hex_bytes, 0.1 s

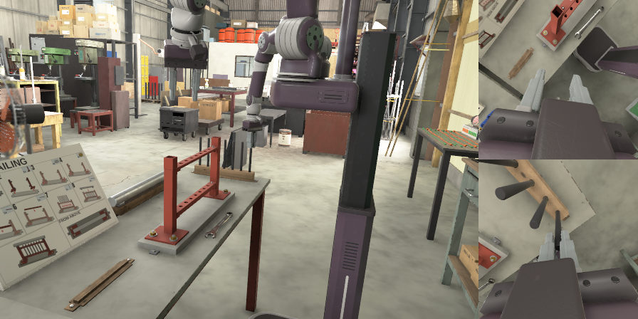R 78 345 1691, 0 100 0, 74 0 68, 11. L -132 59 862, -8 94 33, 97 0 23, 42. Base. Camera 527, 1 24 97, 100 -5 0

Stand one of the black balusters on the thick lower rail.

8027FF775800800800FFF8008008008008008008DD800800800
